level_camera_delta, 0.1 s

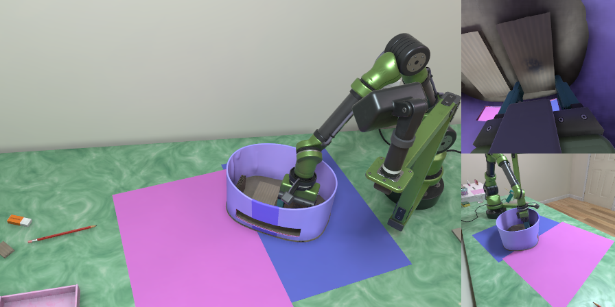R 191 944 784, -8 99 -12, 93 4 -36, 65. Camera 971, 2 67 74, 100 -2 0

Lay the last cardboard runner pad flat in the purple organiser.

R500502500500500500513
